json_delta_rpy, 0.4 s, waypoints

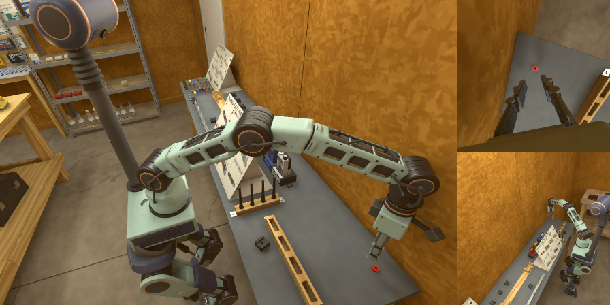R 566 -377 929, -1 0 -100, -86 -51 1, 38. Base. Camera 113 -617 1590, 19 77 -61, 95 -30 -9

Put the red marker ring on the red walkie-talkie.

{"arm": {"position": {"x": 3.4, "y": -21.7, "z": -42.0}, "rotation": {"roll": -0.3, "pitch": -0.7, "yaw": 0.0}}, "base": {"forward": 0.0, "left": 0.1, "turn_left": 0.0}}
